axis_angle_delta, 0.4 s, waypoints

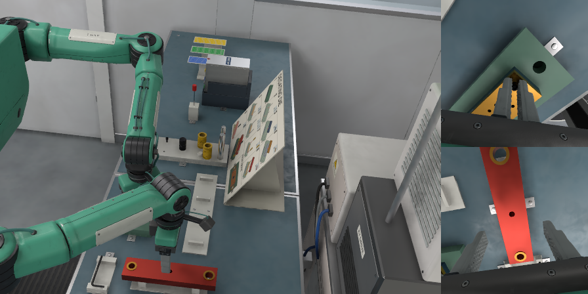R 643 -269 133, 0 -1 -100, 0 -100 1, 78. L 525 -58 64, 0 1 -100, -83 -55 -1, 9. Base. Camera 766 -979 1070, -2 77 -63, 99 9 7

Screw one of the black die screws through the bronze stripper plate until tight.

right position: 0.1 0.0 0.1
left position: 0.0 0.0 0.1; rotation: 0.01 0.01 -1.00 55.9; gripper: 0.0
base: 0.0 0.0 0.0
